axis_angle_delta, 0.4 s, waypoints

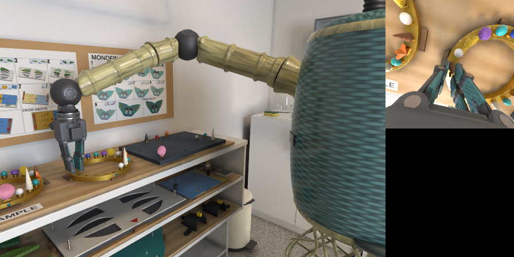R 853 3 879, 0 0 -100, -52 -86 0, 15. Base. Camera 332 661 1162, 19 -96 -21, -98 -20 0

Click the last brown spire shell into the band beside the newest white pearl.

position: 0.0 0.0 -0.5; gripper: 0.0
base: 0.0 0.0 0.0
